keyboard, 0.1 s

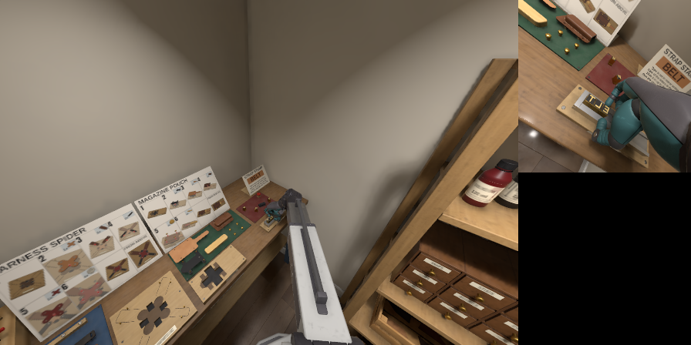R 78 795 684, 2 99 -10, -76 8 64, 9, tips 17 27 104, 19 68 105, 7 34 76, -8 28 69, -17 31 60. Base. Camera 1628, 0 56 83, 100 0 0

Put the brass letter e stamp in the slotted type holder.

> r3 z3 middle 0 1 2 little 0 -1 -1
